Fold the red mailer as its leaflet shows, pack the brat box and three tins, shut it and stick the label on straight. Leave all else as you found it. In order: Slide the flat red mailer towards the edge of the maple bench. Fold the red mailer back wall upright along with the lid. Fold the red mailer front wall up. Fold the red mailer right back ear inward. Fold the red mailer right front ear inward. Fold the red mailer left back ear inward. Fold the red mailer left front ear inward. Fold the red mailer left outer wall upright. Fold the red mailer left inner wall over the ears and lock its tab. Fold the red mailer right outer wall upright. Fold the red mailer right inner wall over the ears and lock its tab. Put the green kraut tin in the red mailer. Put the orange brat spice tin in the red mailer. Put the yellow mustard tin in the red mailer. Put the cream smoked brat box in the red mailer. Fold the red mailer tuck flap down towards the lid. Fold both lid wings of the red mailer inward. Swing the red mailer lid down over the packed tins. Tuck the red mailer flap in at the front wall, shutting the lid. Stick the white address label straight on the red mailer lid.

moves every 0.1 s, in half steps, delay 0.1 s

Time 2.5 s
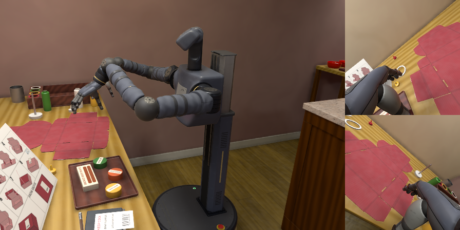C523 R400642667500600500406500467096t515488623i521606624m504606625r487607622l472604602e469620735 L408621559500600500594500533096t515512623i521394624m504394625r487393622l472396602e480600507

hold
R500496500 L500496500
R500486500e500486500 L500486500e500486500
R500474500e501472501 L500474500e500474500
R501462499e500464500 L501462499e500464500
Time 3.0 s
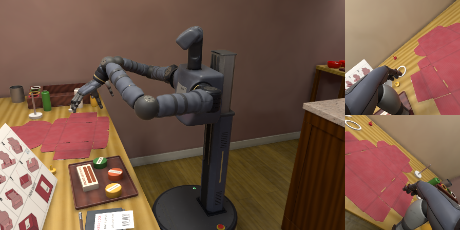C523 R400640666500600500406500467096t515488623i521606624m504606625r487607622l472604602e469619735 L408620559500600500594500533096t515512623i521394624m504394625r487393622l472396602e480599508

R501452499e497462497 L501454499e500456500
R500446500e496456498 L500446500e499450501
R500454500e499458499 L500452500e499454501
R500456500e500458500 L500456500e500458500
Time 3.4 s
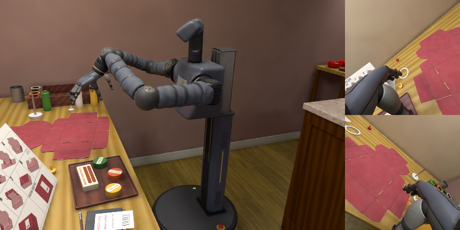C523 R400629666500600500406500467096t515488623i521606624m504606625r487607622l472604602e469610734 L408608559500600500594500533096t515512623i521394624m504394625r487393622l472396602e480590508

R500458500e500456500 L500458500e500458500
R500458500e500458500 L501458499e500458500
R501458499e500460500 L501460499e500458500
R500458500e500458500 L500460500e500460500
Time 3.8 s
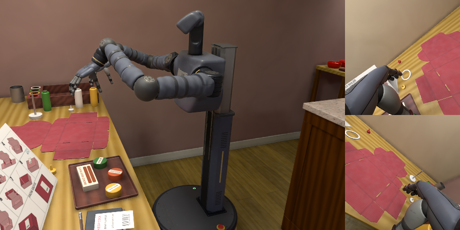C523 R400620667500600500406500467096t515488623i521606624m504606625r487607622l472604602e468601734 L408599559500600500594500533096t515512623i521394624m504394625r487393622l472396602e479580508

R500460500e501458501 L500460500e500460500
R500462500e500460500 L500460500e500460500
R501462499e500462500 L500460500e500460500
R500462500e500462500 L500462500e500462500
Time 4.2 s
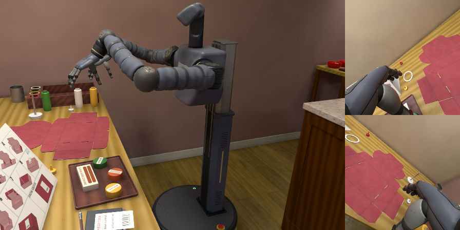C523 R400611667500600500406500467096t515488623i521606624m504606625r487607622l472604602e469592734 L408590559500600500594500533096t515512623i521394624m504394625r487393622l472396602e480571508

R500464500e500462500 L500464500e500464500
R500468500e501462501 L500468500e501466499
R500478500e505466503 L501478499e500474497
R500490500e504480502 L501490499e500486497
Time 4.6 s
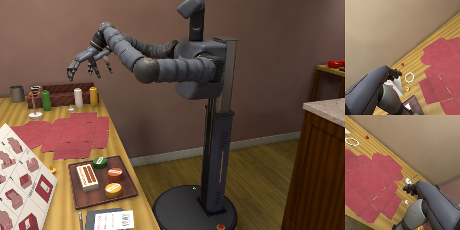C523 R400604666500600500406500467096t515488623i521606624m504606625r487607622l472604602e469584734 L408583559500600500594500533096t515512623i521394624m504394625r487393622l472396602e480563508

hold
hold
hold
hold
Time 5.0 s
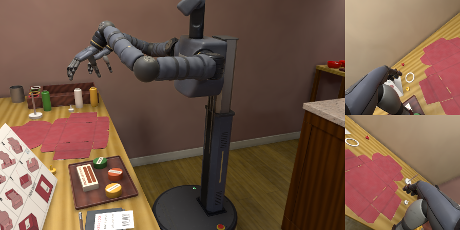C523 R399603666500600500406500467096t515488623i521606624m504606625r487607622l472604602e469581735 L408583559500600500594500533096t515512623i521394624m504394625r487393622l472396602e480562507

B499500499
B495500492
B487500480
R504498504 L504498504 B477501465
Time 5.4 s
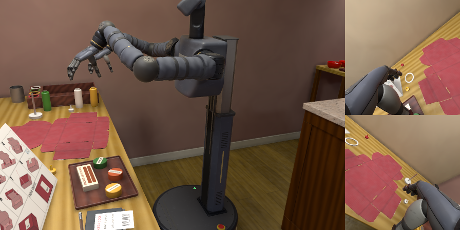C523 R401603669500600500405500468096t515488623i521606624m504606625r487607622l472604602e471582735 L408583561500600500595500531096t515512623i521394624m504394625r487393622l472396602e480562508

B469501451
R509494508 L509494510 B462502440
B457503433
R503498500 B453503429
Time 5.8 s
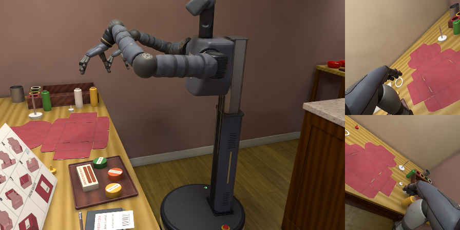C523 R426603695500600500401500484096t515488623i521606624m504606625r487607622l472604602e500581748 L416583587500600500599500516096t515512623i521394624m504394625r487393622l472396602e478562521

L501498499 B452503429
R503498497 B454503430
R503498497 B457503433
B461502441
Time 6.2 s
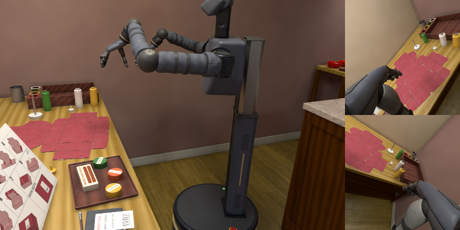C523 R466603723500600500400500505096t515488623i521606624m504606625r487607622l472604602e550581759 L433582621500600500600500494096t515512623i521394624m504394625r487393622l472396602e478562543

L496502496 B468502452
R496500496 B476501464
R493500495 B485501479
B495501491
